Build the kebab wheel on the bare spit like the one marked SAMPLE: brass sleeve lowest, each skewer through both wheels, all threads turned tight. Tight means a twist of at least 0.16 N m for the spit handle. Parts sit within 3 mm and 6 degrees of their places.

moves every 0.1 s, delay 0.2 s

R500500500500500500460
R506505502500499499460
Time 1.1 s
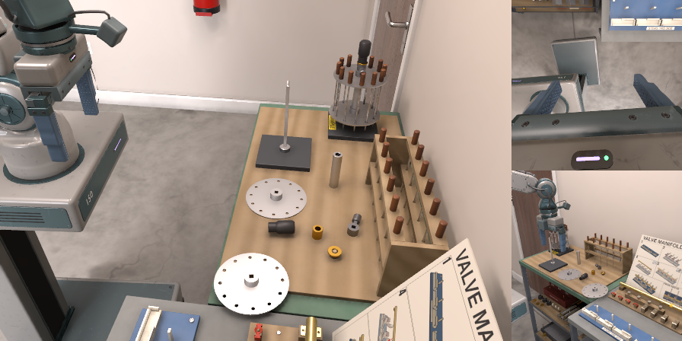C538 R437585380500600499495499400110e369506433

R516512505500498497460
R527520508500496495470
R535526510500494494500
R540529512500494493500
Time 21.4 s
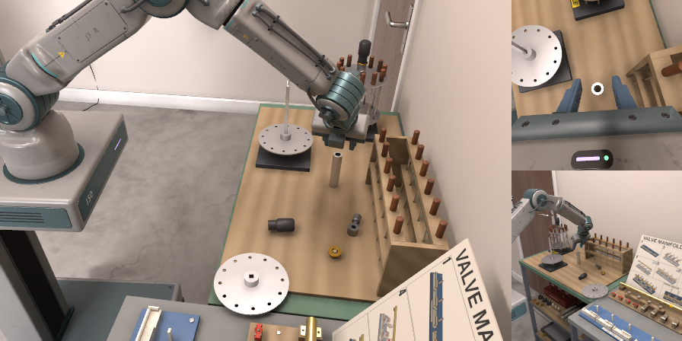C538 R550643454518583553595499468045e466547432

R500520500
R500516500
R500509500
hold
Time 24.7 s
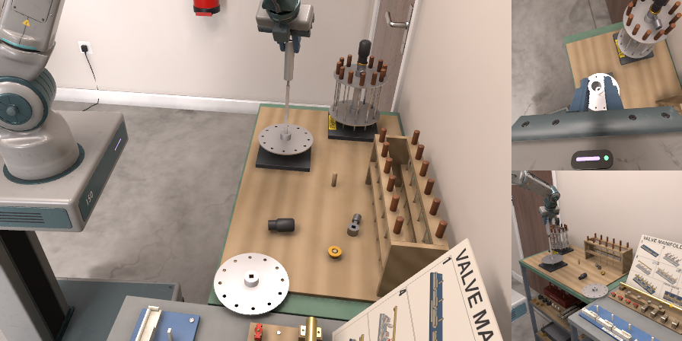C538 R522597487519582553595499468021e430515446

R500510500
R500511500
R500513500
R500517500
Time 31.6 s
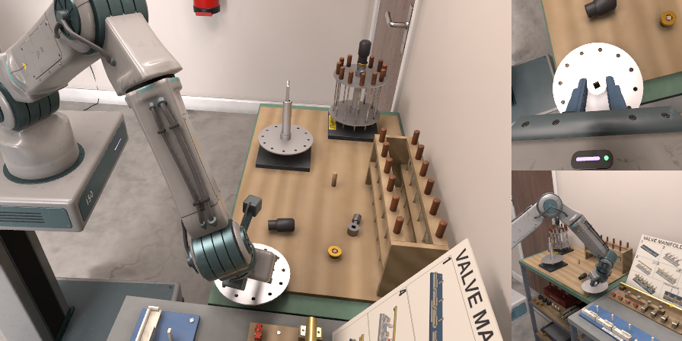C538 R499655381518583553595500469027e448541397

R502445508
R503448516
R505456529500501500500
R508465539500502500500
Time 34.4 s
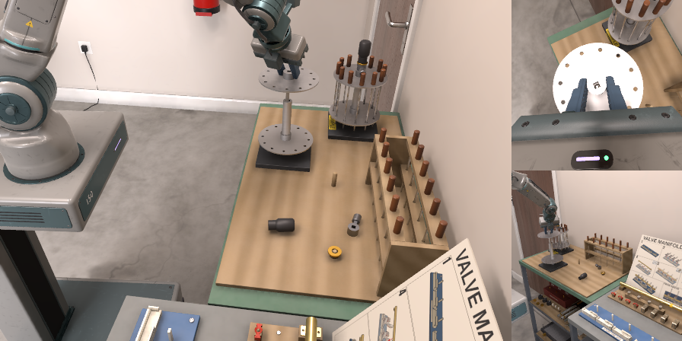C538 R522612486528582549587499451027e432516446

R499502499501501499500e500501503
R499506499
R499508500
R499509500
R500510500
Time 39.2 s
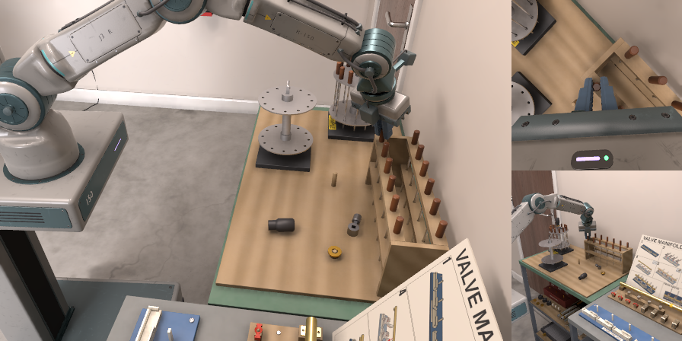C538 R572630449532591527567499426011e469553443

R500459500
R500451500
R500447499e494491501
R500446499e496494500
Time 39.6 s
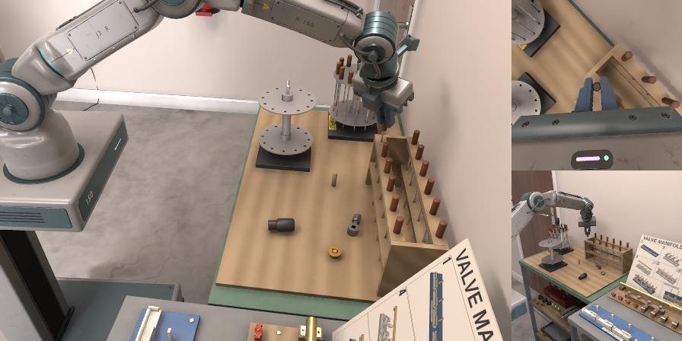C538 R572618449532591527567499426011e467549443

R500446501e498498497
R498448501e498500496
R489456509
R478466520
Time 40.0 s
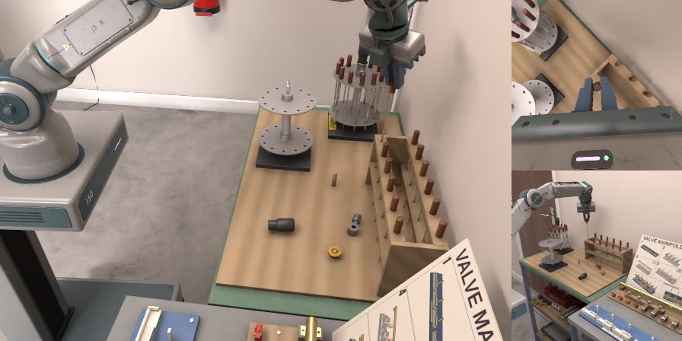C538 R572594449532591527567499425011e466547442

R468479530
R462492534
R460499536
R460499536
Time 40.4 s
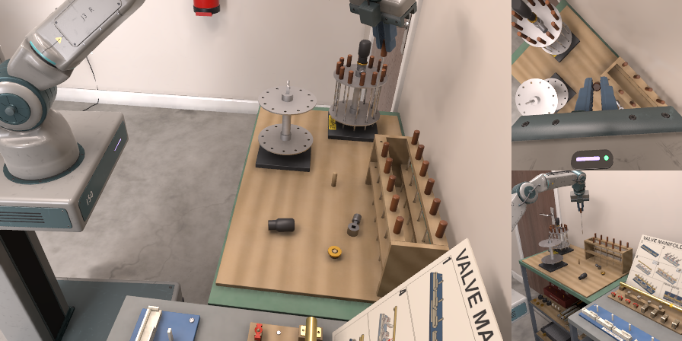C538 R562582458533591527567499425011e453532449

R460498536
R460498535
R460498535
R460499536
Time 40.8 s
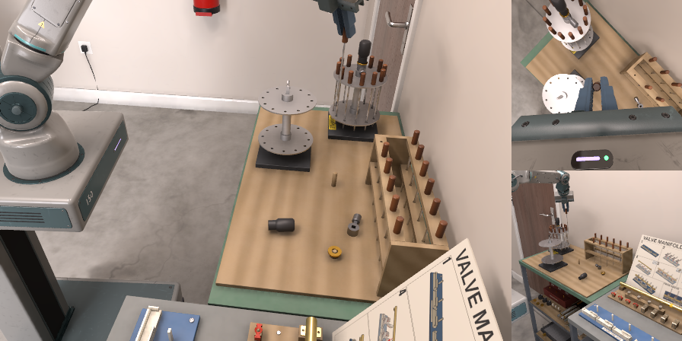C538 R545582474533590527567499425011e436520455

R460499536
R461499535
R464502533
R468507529
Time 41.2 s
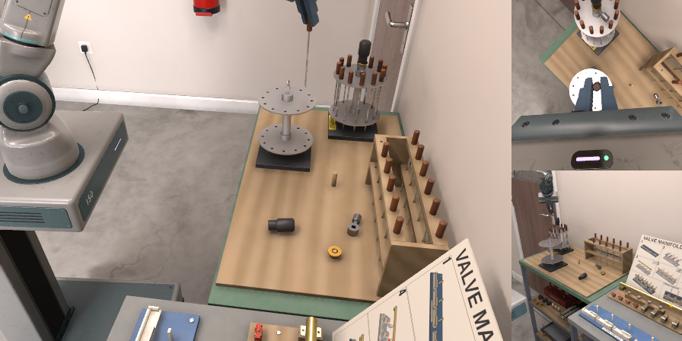C538 R526581491533590528567499425011e422513457

R479514519
R491517508
R498512501
hold
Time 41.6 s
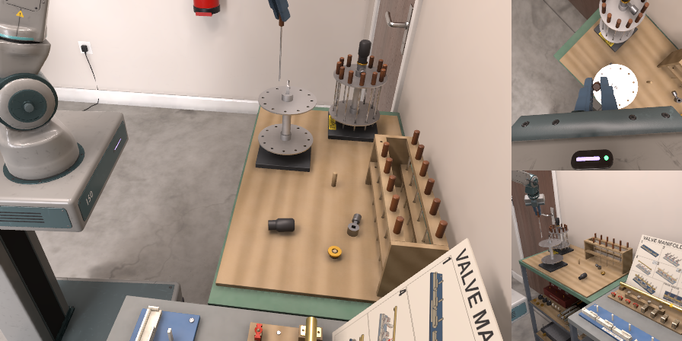C538 R517585500533590528567499425011e417511458

R499500500
hold
hold
R500504500
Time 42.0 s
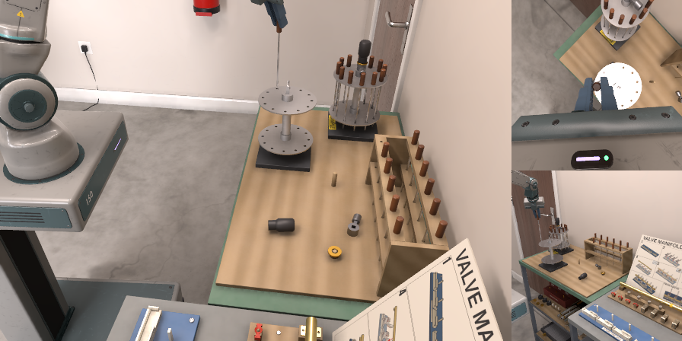C538 R517587500532590528567499426011e417511458

R500508500
R500514500
R500521500e503503507
R500532500
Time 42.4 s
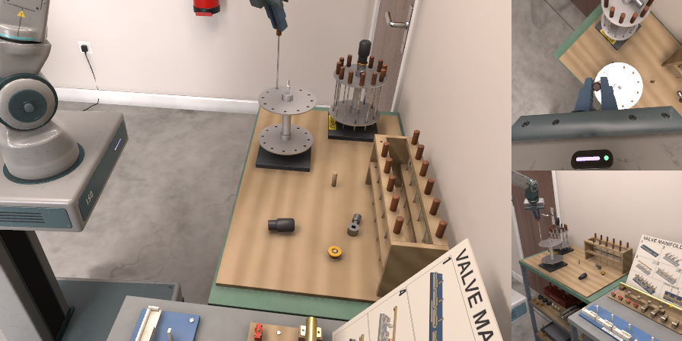C538 R517591500532590528567499426011e417511458

R500541500
R500544499
R500543499
R500533500
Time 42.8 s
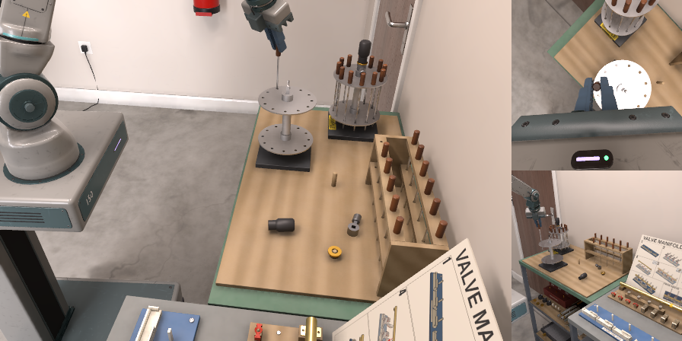C538 R517607500532591528567499426011e422514462

R500524500
R499519500
R500517500
R500515500
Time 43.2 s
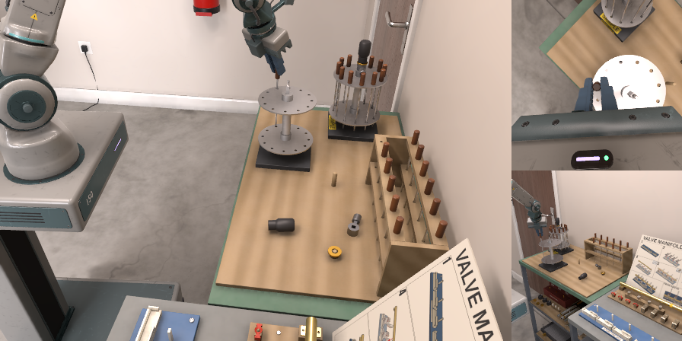C538 R516619500532590528567499426011e427517463

R500512500
R500506499
hold
hold
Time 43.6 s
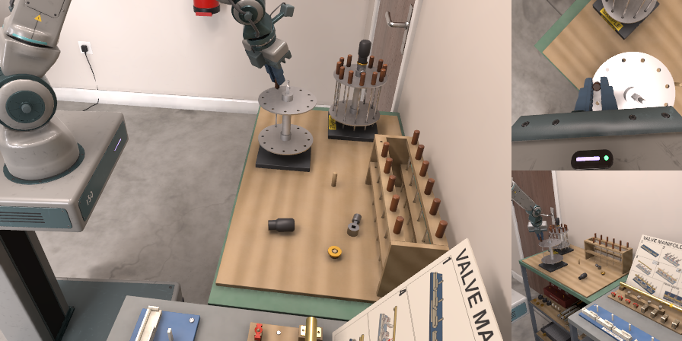C538 R517624500532590528567499426011e430518464

R500500500500500500510
R500500500500500500508
hold
hold
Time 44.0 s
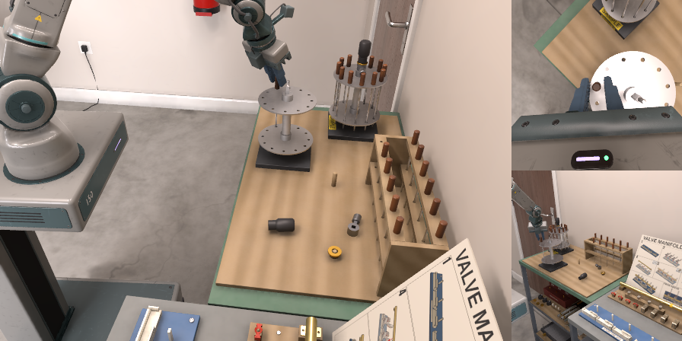C538 R517624500532590528567499426019e430518464

R500498500
R500487500
R500473500
R502459497
R506455493500501500511
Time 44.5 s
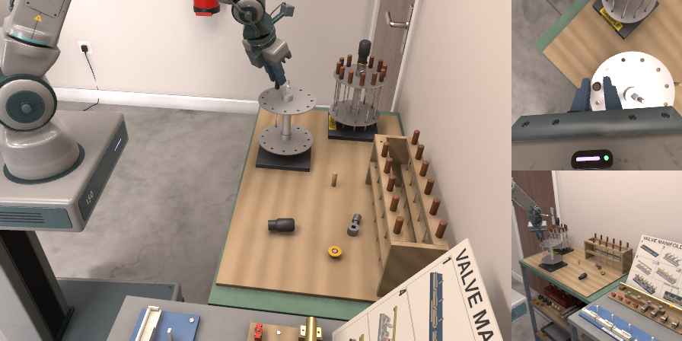C538 R517620500532590528567499426019e427517463

R517469480500503500500
R528490466500504500500
R536505458500504500500
R536509458500505500500e526512496
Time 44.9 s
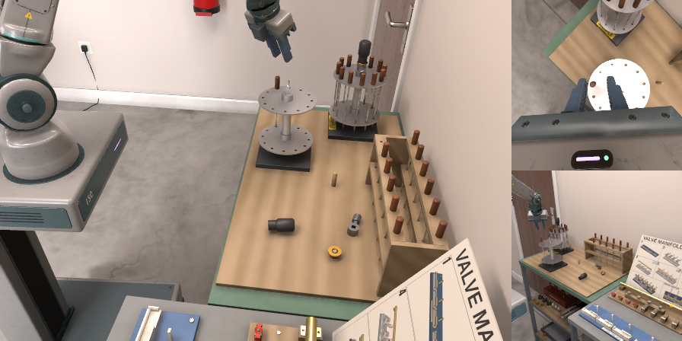C538 R521605494533590527565499424030e426515459

R535510459500505500500e527513496
R535511459500505500500e528515493
R536512457500505500500
R535511457500505499500
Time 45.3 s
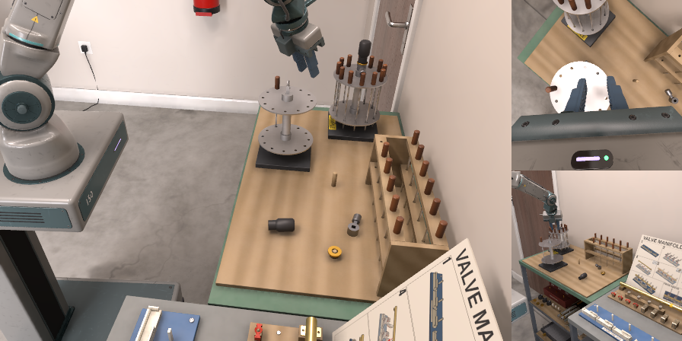C538 R536609476535591524559499420030e438521457

R535510459500505499500
R534510459500505500500
R535511458500505500500
R535511458500505499500
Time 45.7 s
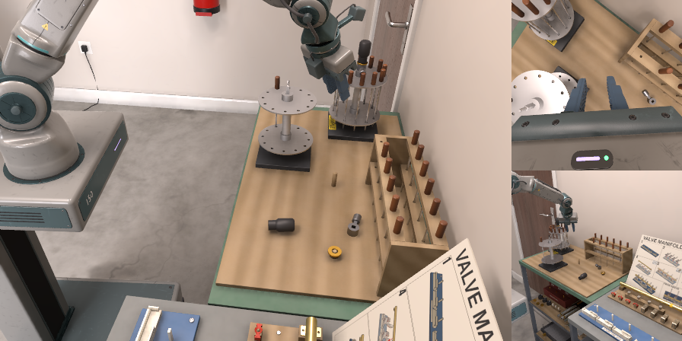C538 R551614458536591522553499415030e450530451

R533512460500505499500
R530514464500504500500
R521519475500503500500
R512522486
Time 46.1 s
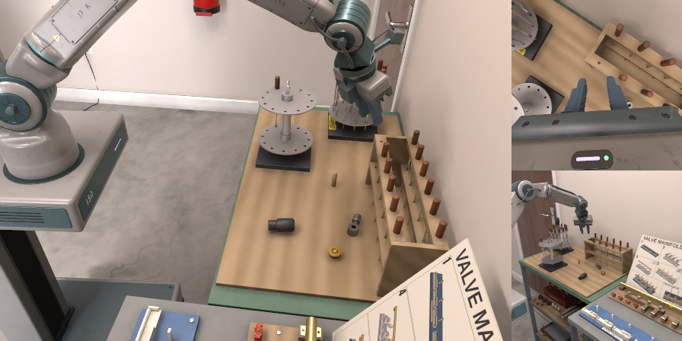C538 R565619440538591519547499412030e462542443

R505522494500501499500
R502520498
R501512499
hold
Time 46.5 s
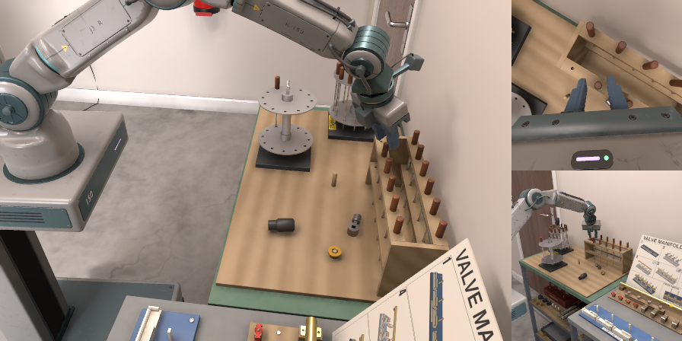C538 R570628435538591518545499411030e466548441

hold
R499500500500500500470
hold
hold
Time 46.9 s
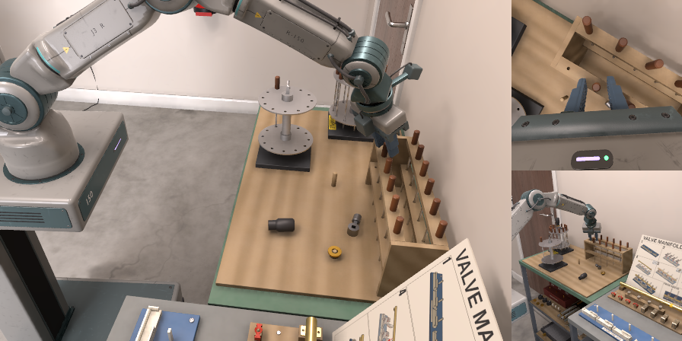C538 R570630434538591518545499411030e467548441

hold
hold
hold
R500486500e497496505
R500472500
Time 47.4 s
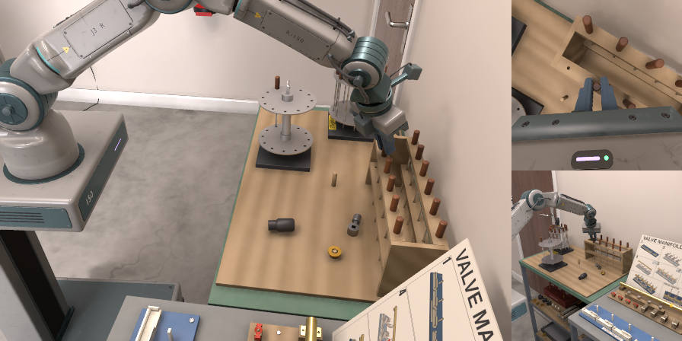C538 R570630435538591518545499411011e466548441

R499457501
R500450500
R500445500
R500445500
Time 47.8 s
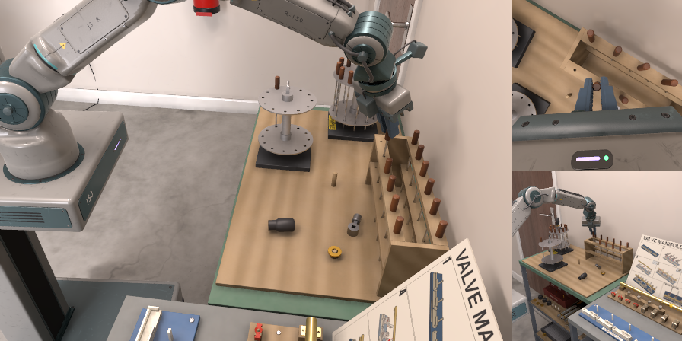C538 R570614435539590518545499411011e463543442

R500445500
R499445500
R495446505500499500500
R489450511
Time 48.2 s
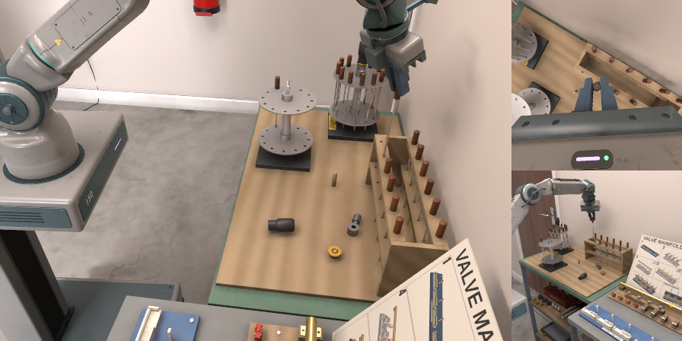C538 R570590435539591518545499411011e461540440

R479459521500497500500
R470469530500496500500
R464482536500496500500e463466522
R461493538500495500500e460468521
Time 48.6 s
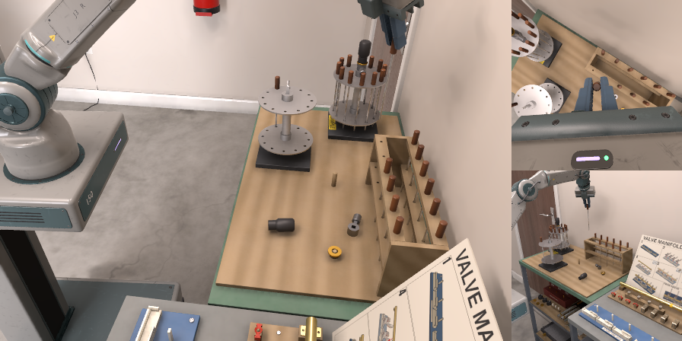C538 R562572443538590519548499412011e453532443

R460499539500495500500
R460499539500495501500
R460499539500495501500
R461500539500495500500
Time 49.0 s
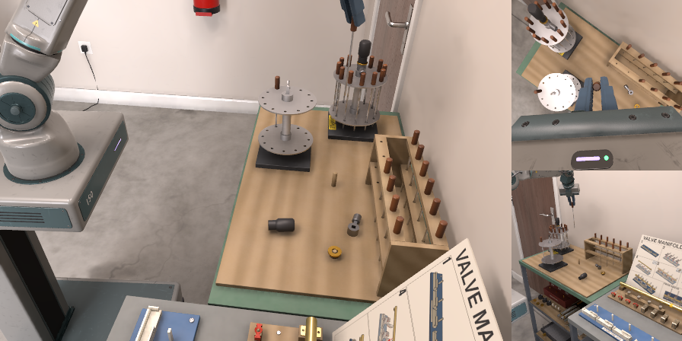C538 R545570460537590522554498416011e436519451

R461500539500495500500
R460500539500495501500
R460501539500495501500
R461503538500495500500
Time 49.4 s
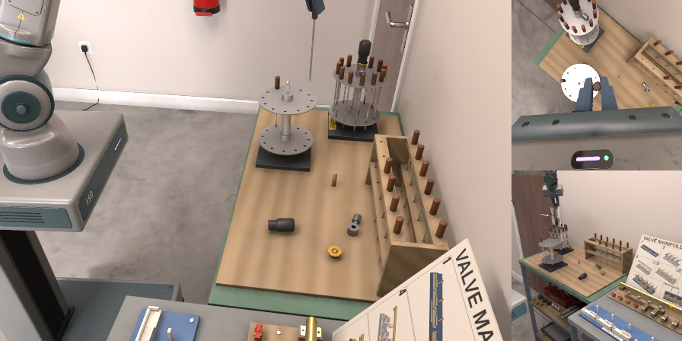C538 R529571477535590525560499420011e421512453

R465509534500496500500
R471518528500496500500
R481526520
R488529512500498501500
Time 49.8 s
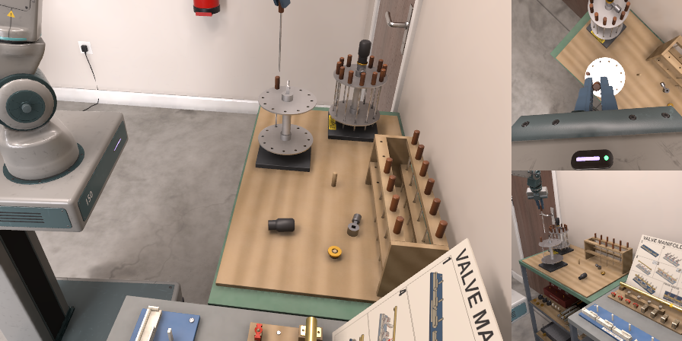C538 R514575492534590527565498424011e410508452

R494527506
R498523502
R499514500
hold
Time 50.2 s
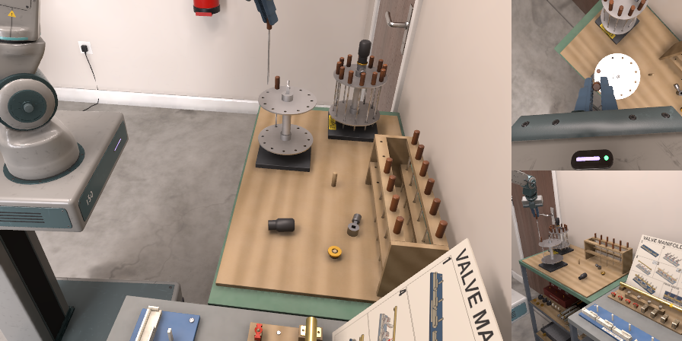C538 R511586495532591528567499426011e411509453

hold
hold
R501504500
R501509501
R500515501
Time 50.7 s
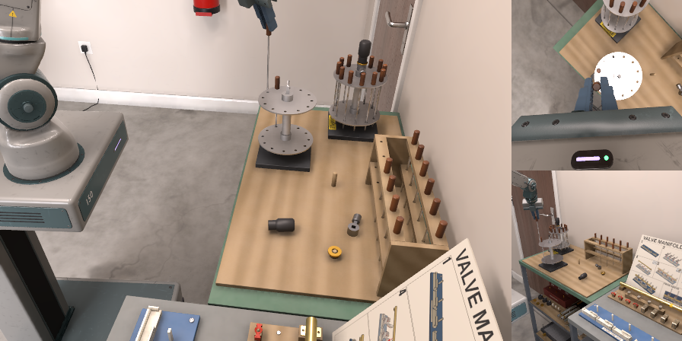C538 R510587495532590528567499426011e411509453

R500520500
R500531499
R500541500
R500545500e515507511
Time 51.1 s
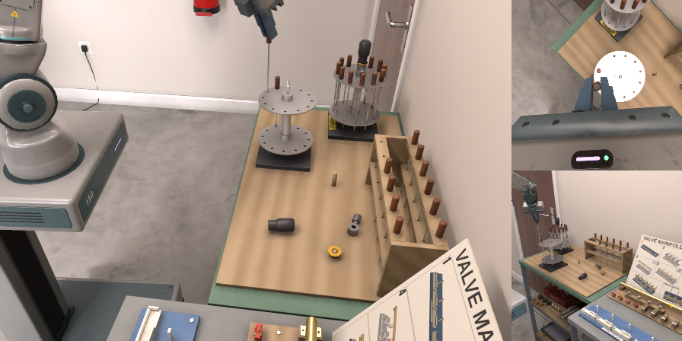C538 R511595496532590528567499426011e414510455

R500543500
R499533500
R500523499
R500518499
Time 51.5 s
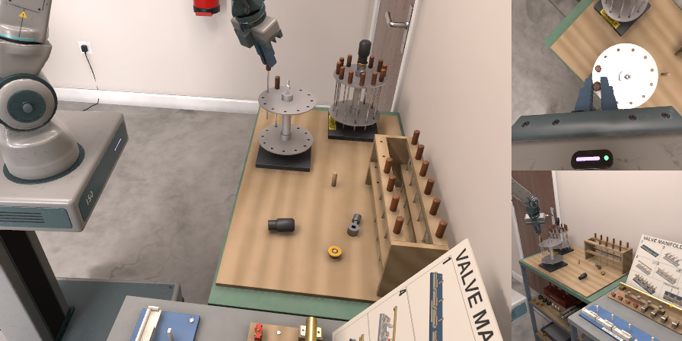C538 R510614496532591528567499426011e421513459

R500518500
R500516500
R499512500
R500506499
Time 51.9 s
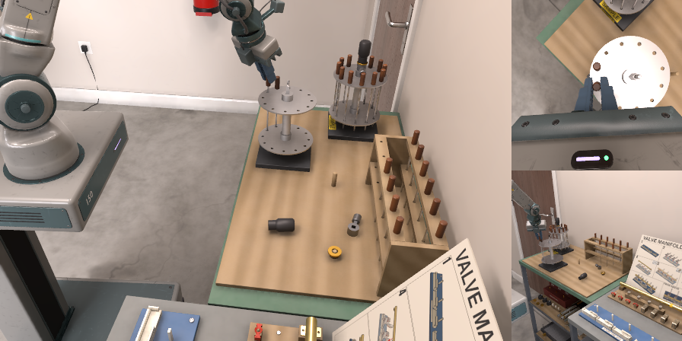C538 R510622496532591528567499426011e425515460

hold
hold
hold
R499499500500500500510
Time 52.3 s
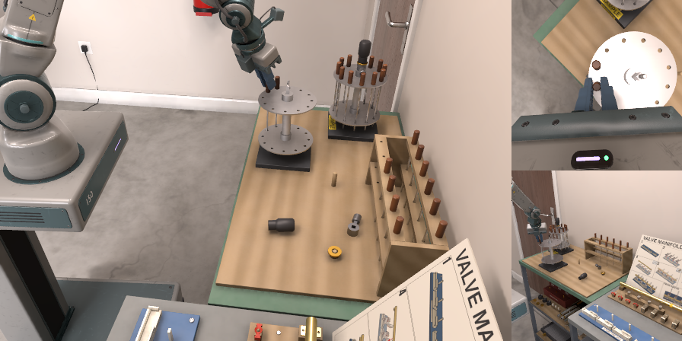C538 R511624495532591528567499426011e426515460

R500500500500500500508
R500500500
hold
R500493500
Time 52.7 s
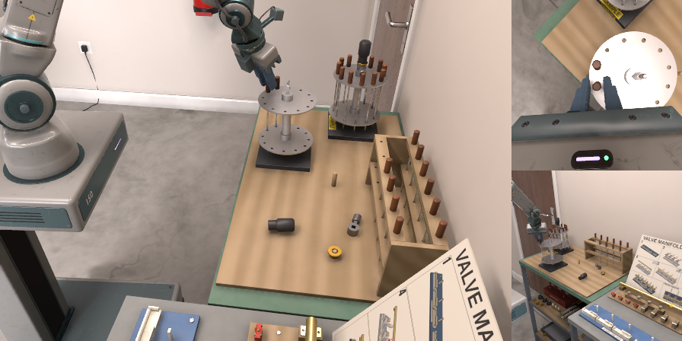C538 R510624495532591528567499426019e426515460

R500482499
R502469497
R505458493500501500500
R512465484500502500511
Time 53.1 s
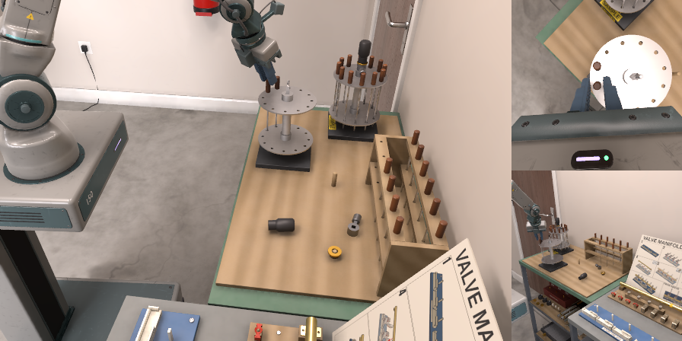C538 R511617495532591528567499426019e422513458

R523483471499503501500
R532500461499504501500
R534507458499504501500
R533508459499504501500e526512497
